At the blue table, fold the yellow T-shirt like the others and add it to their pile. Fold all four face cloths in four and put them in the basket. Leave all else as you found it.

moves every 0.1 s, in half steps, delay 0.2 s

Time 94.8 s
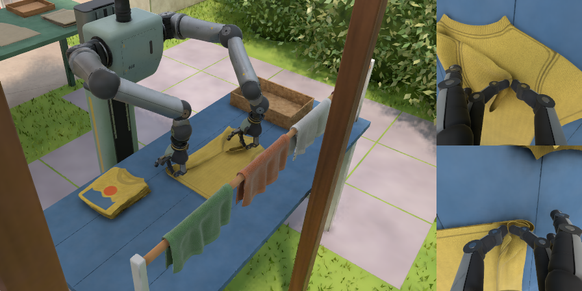C538 R463780561485598512422481560000t500489644i523578645m500507645r477577645e412669540 L539778606485598512578519440000t500511644i523414642m500493645r477423645e517676659

R499502503499500498500
L498502501
hold
hold
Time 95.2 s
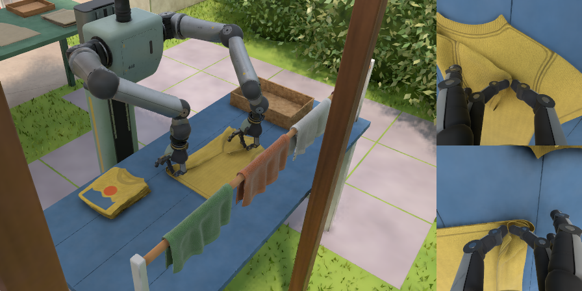C538 R463780561486598511422483560000t500489644i523578645m500507645r477577645e412669539 L539778606486598510578517440000t500511644i523414642m500493645r477423645e518676660

R500500500t500505498i500504498m500493497r500504499 Lt500494497i500497498m500507497r500496498
R503500498499500498500t500502500i500514493m500499500r500512494 L500500500499500498500t500498499i500492495m500502500r500486493
R503500498498500497500t500497501i500519488m500505502r500518490 L503500498498500497500t500503500i500486489m500495501r500480489
R503500498498500497500i500516490r500518488 L504500499498500497500t500502501m500495502r500481487
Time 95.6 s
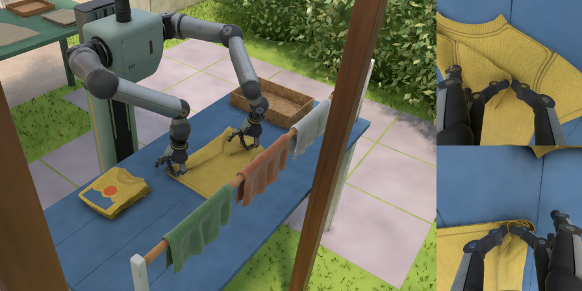C538 R464780560487599511422483560000t500489644i523582644m500507645r477582643e412668539 L539778606486599510578517440000t500511644i523411640m500493645r477418643e518676660

R503500498498500497500t500493501i500509493m500509502r500513491 L504502499498500497500t500506501i500490492m500491502r500488491
R505502497t500498501i500506495m500503501r500509493 L503502498498500497500t500502501m500496501
R505502497496500498500t500496500m500504500 L502500496498500497500t500505500m500495500
R503500498t500500499i500504497m500500499 L503500498498500497500t500501500m500500499r500496496
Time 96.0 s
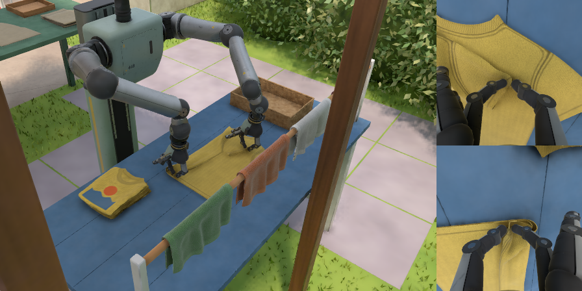C538 R465780560489599509422486560011t500485645i523596635m500514647r477600631e412668539 L540779605489599509578514439011t500515645i523398630m500486647r477402633e518676661

R502500499498500497500t500496500m500503500r500501499 L503500498498500497500t500504500m500497500
R503500498t500499500i500504497m500501500 L503500498498500497500t500501500m500499500r500496496
R503500498498500497500t500496500i500504496m500504500 L503500498t500504500m500496500r500496496
R505500497498500497500t500499500m500501500 L502500499498500497500t500501500m500499500r500496496
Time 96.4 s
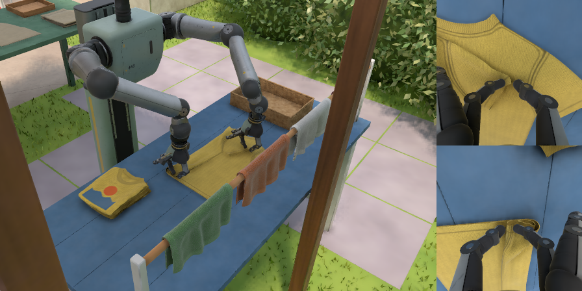C538 R466780559491599508421488561015t500483645i523600632m500515646r477602630e412668539 L541778604491599507578512439015t500517645i523397629m500484646r477402633e519675661

R503502498498500497500t500496500i500503497m500504500 L502502499t500504500m500496500
R503502498t500499500m500501500 L504500499498500497500t500501500m500499500
R503498498499500498500t500496500m500504500 L503500498t500504500m500496500
R505496497499500498500t500499500m500501500 L503496498499500498500t500501500m500499500r500496496
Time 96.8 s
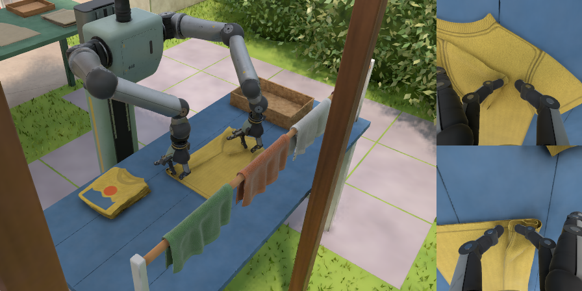C538 R467780558493600506421491561020t500480645i523600632m500518646r477601630e411668539 L542778603493600506579509439021t500520645i523397629m500481646r477402633e519675662

R510490493498500497500t500496500i500504496m500504500 L503490498498500497500t500504500m500496500
R514482488497500495500t500499500m500501500 L508482497t500501500m500499500
R519472485497500495500t500496500m500504500 L511476495495500496500t500504500m500496500
R524466479494500495500t500493500m500506500 L513470494494500495500t500507500m500494500r500496496
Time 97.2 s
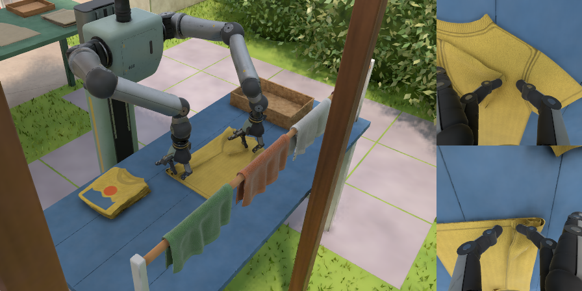C538 R469778556495600505421493561025t500478645i523600631m500521646r477601630e411667539 L544776603495600505579507439026t500522645i523397629m500479646r477402633e519674662

R527462476493500493500t500490500m500509500 L515464494494500492500t500510500m500491500
R527460476494500492500t500490500m500510500 L517460496494500492500t500510500m500490500r500494494
R528456474494500492500e498472508 L515460497494500492500m500493500
R528456474494500492500 L515460497494500492500
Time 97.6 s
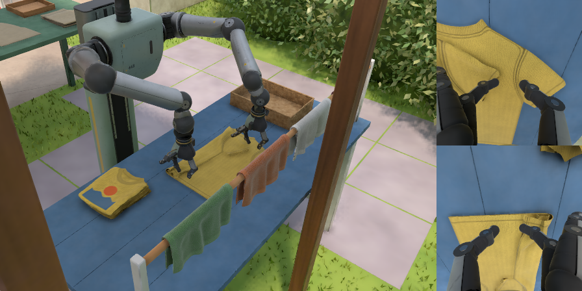C538 R475770551500600500421500561041t500470645i523600631m500529647r477601630e410663540 L547769601500600500579500439042t500530645i523397629m500471646r477402633e520669665

R529456475494500492500 L514460500495500493500r500496496
R528458474495500493500 L516458499494500492500
R526458475494500495500t500499500 L513460498493500493500
R525458476493500493500 L513462498494500495500
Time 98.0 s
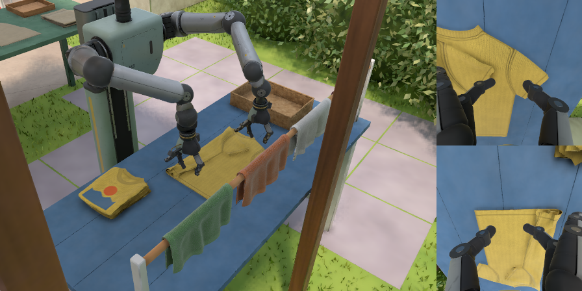C538 R482760544505600497421506561049t500466645i523600631m500533647r477601630e410657542 L551759600506600496579493439049t500534645i523397629m500467646r477401633e520663669

R522464480494500492500 L512468499495500493500
R516472484497500495500 L507474500497500495500r500496496
R511480488498500497500 L504482499498500497500
R507488493498500497500 L503488501
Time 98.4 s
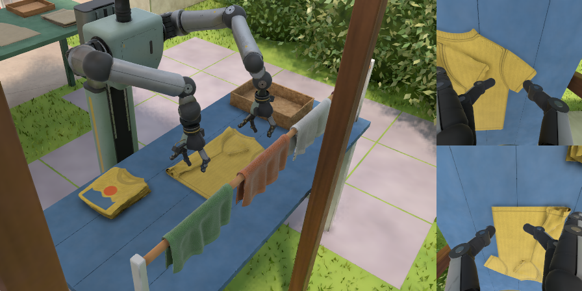C538 R487752539510599493421512560049t500466645i523600631m500533647r477601630e410654543 L553752599510599492578488439049t500534645i523397629m500467646r477402633e521659672

R503496498 L501494502499500498500
Lr500496496
hold
hold
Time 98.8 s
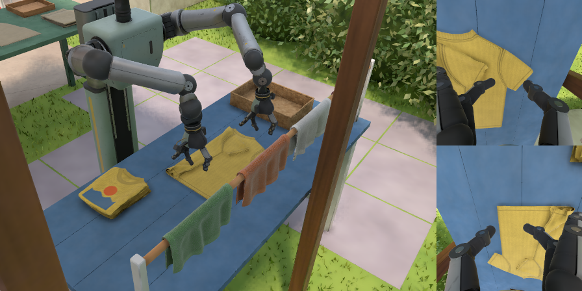C538 R488750538511599492421514560049t500466645i523600631m500533647r477601630e410654543 L554750599511599492578486439049t500534645i523397629m500467646r477402633e521658673

B501500500
Lr500494494 B509500500
L498502501 B521500500
Lr500496496 B532500500
Lr500496496 B539500500
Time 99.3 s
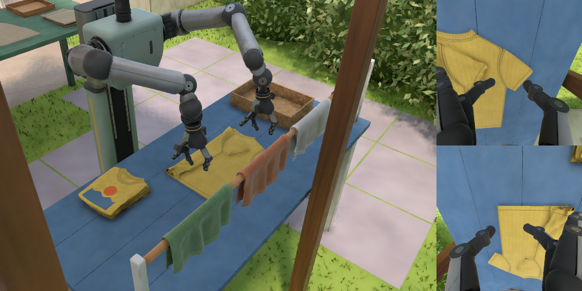C538 R489750537512599492422514560049t500466645i523600631m500533647r477601630e413654541 L555750598511599491578486439049t500534645i523397629m500467646r477402633e524658670

B540500500
Lr500496496 B537500500
B529500500
B517500500
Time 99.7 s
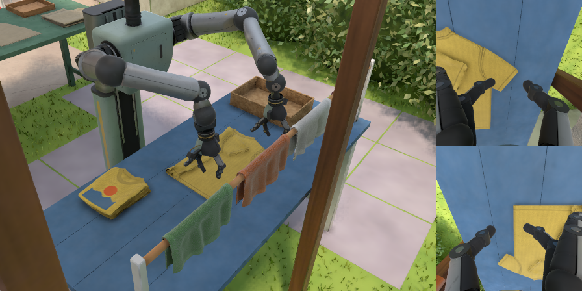C538 R503751526511599492421513560049t500466645i523600631m500533647r477601630e426654530 L569751587511599492578486439049t500534645i523397629m500467646r477402633e537658660

R495498503
Lr500496496
hold
hold
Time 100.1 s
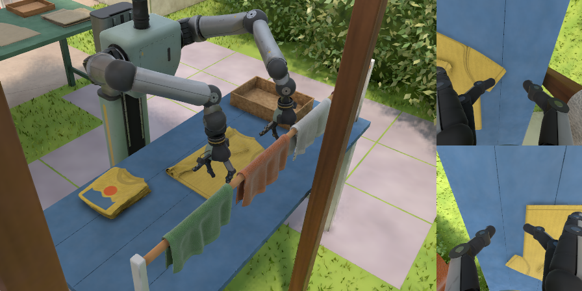C538 R508751523511599492421514560049t500466645i523600631m500533647r477601630e429653528 L574751584511599492578486439049t500534645i523397629m500467646r477402633e540658657

hold
Lr500494494
hold
hold
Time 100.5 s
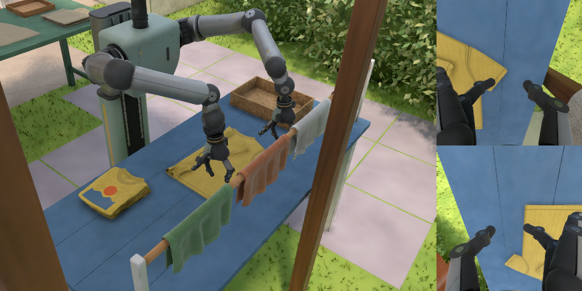C538 R508751523511599492421514560049t500466645i523600631m500533647r477601630e429654528 L574751584511599492578486439049t500534645i523397629m500467646r477402633e540658657

Lr500496496
hold
R498502501t500502500i500503498m500497500 L498502501t500498500m500503500
R497504502500504500500t500504499i500502498m500495499r500501499 L497504499t500496499m500504499r500497497
R496508505501508502500t500501500i500502498m500499500 L496508501501498502500t500499500m500501500r500496496
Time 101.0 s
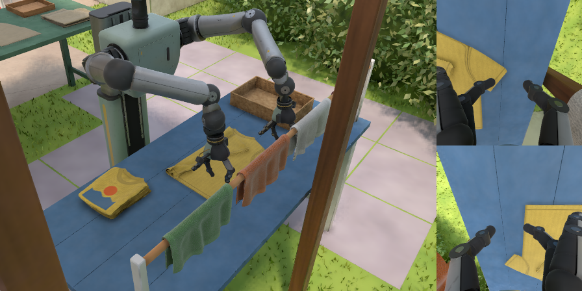C538 R508750523511599492421514560049t500466645i523600631m500533647r477601630e429654528 L574750584511599492578486439049t500534645i523397629m500467646r477401633e540658657

R493514507504512502500t500503500m500498500 L494514499502496503500t500496500m500502500
R492520510504518502500t500505500m500496500r500502498 L492518496502494503500t500495500m500504501
R489526512505524504500 L491524494503494505500
R486530515507528503500t500505500m500496500 L490530492505492507500t500495500m500505500
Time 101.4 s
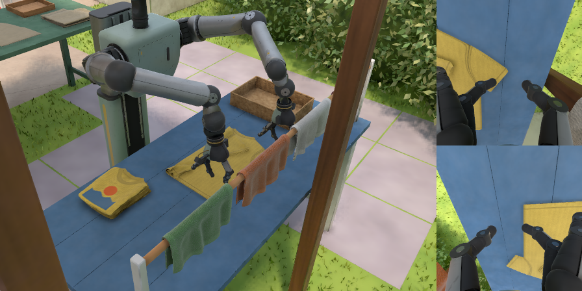C538 R507753524509599493427511568043t500469645i523602629m500529646r477601631e430656527 L573753583509599493580489441042t500530645i523397629m500470646r477402633e540660655

R486534515508532504500t500505500m500496500 L490532492505492507500t500495500m500505500
R484536516508534504500t500505500m500496500 L487532492505492507500t500495500m500505500
R485534517508532504500t500505500m500496500 L488534494503490505500t500495500m500505500
R487534516508532504500m500496500 L488534494505490507500t500497499m500505499r500496496
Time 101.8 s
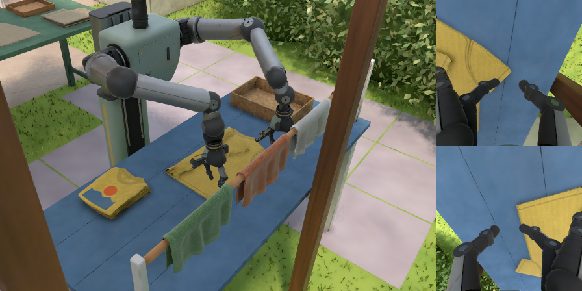C538 R504760527505600497445505583032t500474645i523602629m500524646r477600631e431661526 L571760581504600497584495446031t500525645i523397629m500476647r477402633e538666649

R487534516508532504500t500503499i500499501m500496499r500502498 L490532492505492507500t500499500m500501500
R486534515508532504500t500501500i500501500m500500501 L489532491505492507500t500499500m500502500
R486532515508532504500m500500501 L488530494503492505500t500496499i500501501m500507498r500497497
R486530515505528504500t500503499i500499501m500496499r500502498 L489530495503492505500t500500501i500500499m500501500r500495496
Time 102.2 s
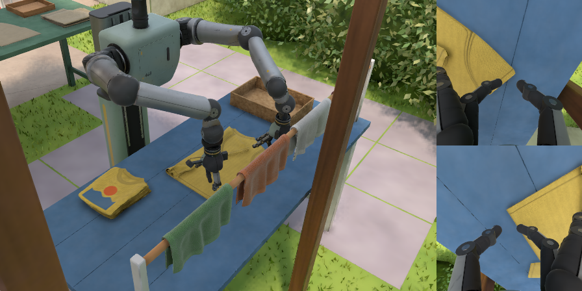C538 R501768531501600502467498594025t500478644i523602629m500520646r477600632e432667525 L568767579499600501587501452025t500522645i523397629m500479646r477402633e535672643

R488526511505522504500t500499501i500499500m500499500r500503497 L492524496503494505500m500499500r500496496
R491520508504518502500t500500501i500501499r500504496 L492518496502496503500t500501500
R495512506503512501500t500499501r500504496 L494512499501496502500i500496496r500496496
R496506505501506502500i500504497 Li500496496r500498498
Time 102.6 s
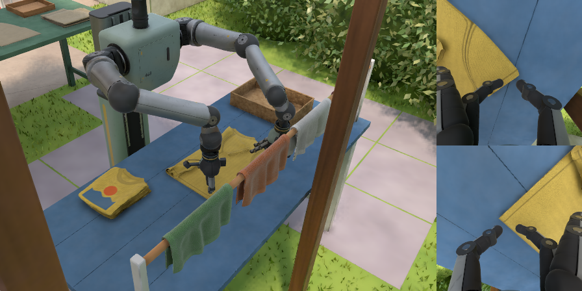C538 R498773533499600506484494599024t500478645i523600631m500519646r477599632e431671523 L567772578496600503590505456023t500522645i523401632m500481646r477401633e533677638

L498502501i500496496
R499502503500500500500i500501499 Li500496496
Li500496496r500495495
Li500496496
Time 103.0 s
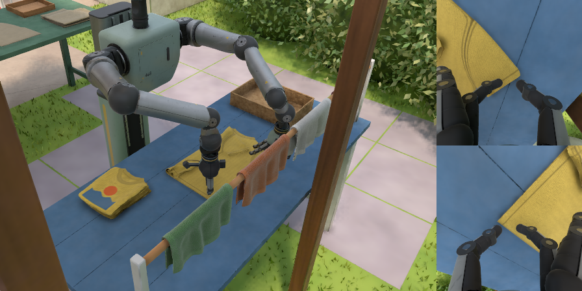C538 R498774533499600507487493599024t500478645i523603629m500520647r477599632e432672523 L566773578495600503590506457024t500522644i523401632m500480646r477403634e532678637

L499502503
R498504501 L499504503
R498510501e504498502 L498510504
R499516503 L495516503i500496496
R501520504 L495520503
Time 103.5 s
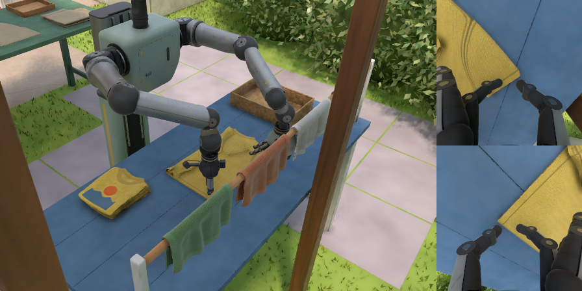C538 R498775533499600507487493599024t500478645i523603629m500520647r477599632e432672523 L566774578495600503590506457024t500522644i523401632m500480646r477402633e532679637

R498524504 L495522503
R497524502 L497524502i500496496
R499522503 L497522502
R499520503 L495518503
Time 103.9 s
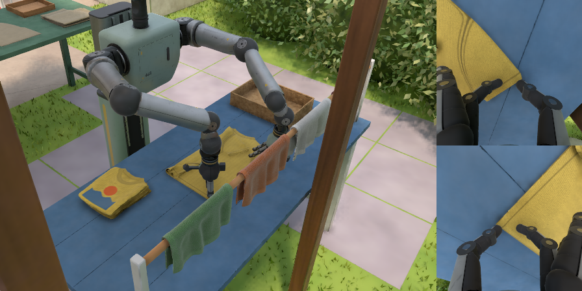C538 R498779534499600507487493599024t500478645i523602629m500520647r477599632e433674523 L566778578495600503590506457024t500522644i523401633m500480646r477402633e532682637

R499514503 L495514503i500496496
R499508503 L497510502t500500501
Lm500502499
Lt500497499i500497498m500507498r500497497
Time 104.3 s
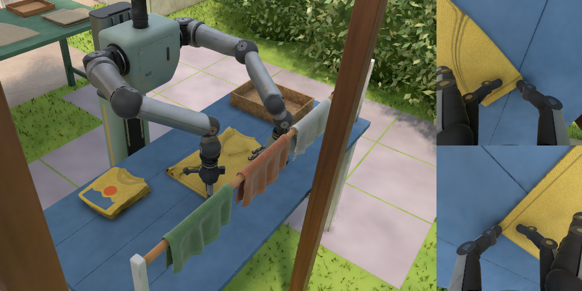C538 R498782534499600506487493599024t500478645i523602629m500520647r477599632e433676524 L566780578496600503590505457024t500521644i523402633m500480646r477402633e533683637

Lt500494498i500501501m500512496r500501501
Li500505504m500510497r500504503
Li500507506m500505499r500505504
Lt500499501i500507505m500500501r500505503
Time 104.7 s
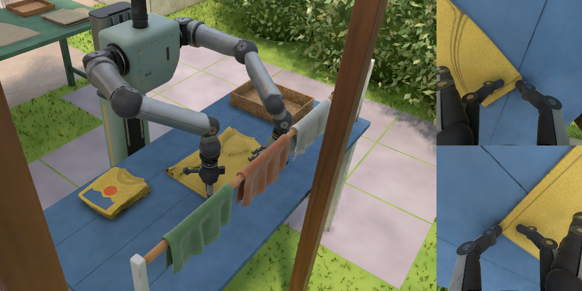C538 R498782534499600506487494599024t500478645i523602629m500520647r477599632e433676524 L566781578496600503590505457012t500518643i523401633m500488644r477404635e533683637

Lt500501502i500503502m500497502
Li500499499m500497502r500501500
Li500494496m500497502r500501500
Li500492494r500499499
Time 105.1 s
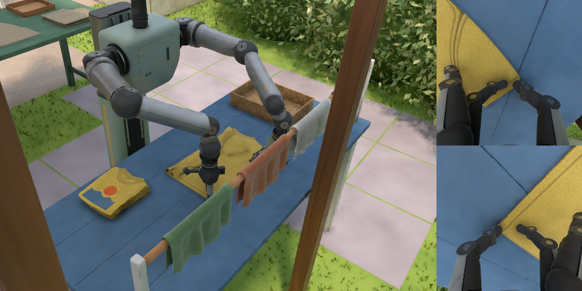C538 R498782534499600506487494599024t500478645i523602629m500520647r477599632e433676524 L566781578496600503590505457008t500515643i523411640m500489644r477409638e533683637

Li500492494m500498501r500497498
Li500493495r500495497
Rt500501500m500499500r500503497 Li500496497r500495497
Rt500502499m500496499 L495506503t500502502i500496496m500498501r500496497
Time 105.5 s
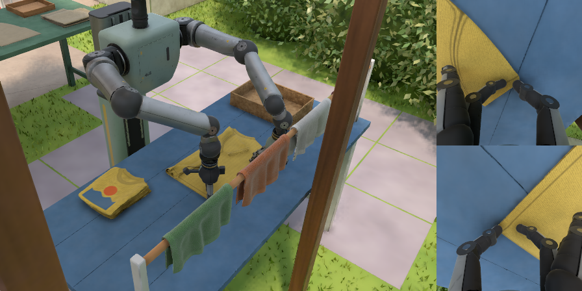C538 R498782534499600506487494599024t500478645i523602629m500520647r477599632e433676524 L566781578496600503590505457010t500515643i523406636m500487646r477408637e533683637

R499506506t500505498i500497503m500491497r500501499 L493504505i500496496r500495496
R497504507t500508498i500494505m500487496r500498502 L493504505t500502502i500496496m500497501r500494495
R497504507t500508498i500494505m500489496r500495504 L493504505m500499500
R499502506i500494505r500494505 L492506506m500502499
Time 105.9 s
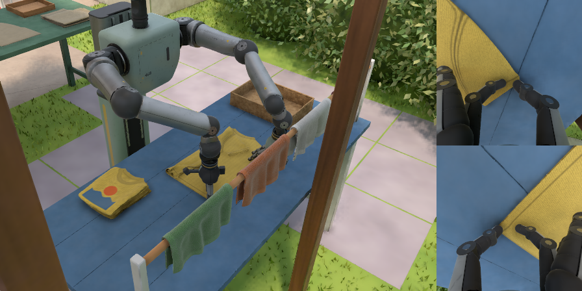C538 R498782534499600506487494599016t500481644i523601630m500515645r477598633e433676524 L565780578496600503590505457012t500516644i523403634m500486646r477402633e533682638

R499502506t500505499i500494505m500495499r500494504 L492506506t500497499i500496497m500507498r500501501
R497502507t500504500i500494505r500495503 Lt500493498i500499500m500512496r500505504
R497502507t500504500i500494504m500497500r500497502 L495506506t500492497i500504503m500511496r500506505
R499500506t500504500i500496503m500497500 L493504505i500507505m500509497r500506505
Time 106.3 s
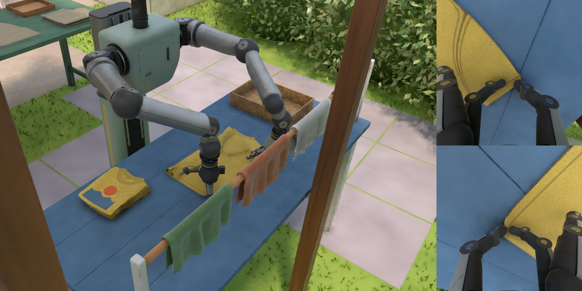C538 R498783535499600507487493599000t500488642i523594636m500506642r477591639e433676524 L564780579496600503590505457009t500516644i523402633m500489645r477399630e534682638

R499500506t500504499i500497502m500496499 L493504505501500502500t500495499i500507505r500506505
Rt500504499i500497502r500503498 Lr500506505
Rt500504499i500499501m500495499 Lt500496499i500501500m500505498r500506504
Ri500499501 L498502504t500496499r500504503
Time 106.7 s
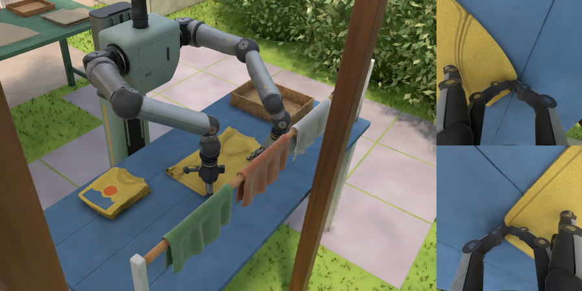C538 R498783536499600507487493599000t500490643i523589640m500504643r477587642e433676524 L564781579495600503590506457000t500510643i523412640m500496643r477406636e534682639

Rt500504499 Lr500503502
Rt500505499i500500499m500494498r500502499 Lt500496499r500503502
Ri500501499 Lm500506498r500501501
Ri500500499m500493497 Lr500501501
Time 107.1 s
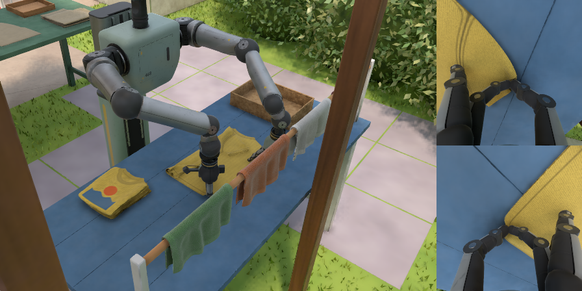C538 R498783536499600507487493599000t500491643i523588641m500505644r477587641e433676524 L564781579495600504590506457000t500510643i523416643m500496643r477411640e534682639

Rt500506498i500495503 Lt500496499
Rm500493497 Lr500500499
Ri500494503 Lt500495498m500507497r500499499
Rm500492497 Lr500500499
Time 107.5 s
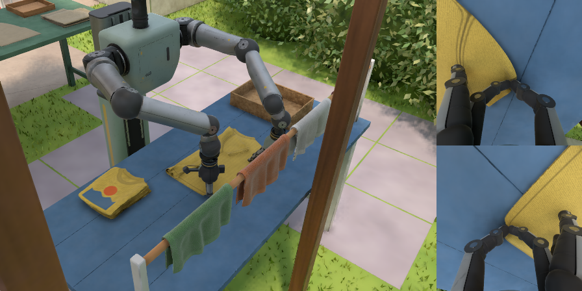C538 R498782536499600507487493599000t500492643i523586642m500504644r477588640e433676524 L564781579495600504590506457000t500510643i523416643m500496644r477412641e534682639

Lr500505503
Ri500497501
Rt500506498i500497501 Lr500506503
R498500501 L497500502r500503501
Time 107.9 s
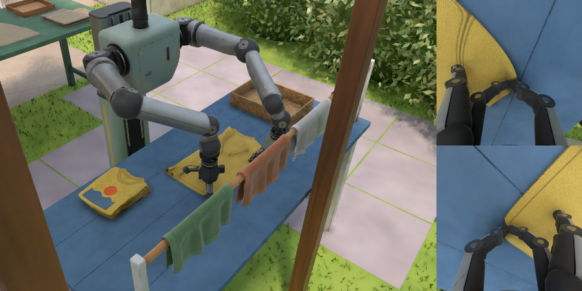C538 R498782536499600507487493599000t500492643i523580644m500505645r477588640e433676524 L564781579495600504590506457000t500509643i523416643m500496644r477415642e534682639

R497498502 L497496502r500502501
R497494502m500491496 L496488505r500503501
R497488502 L495482506
R495484503 L492478506
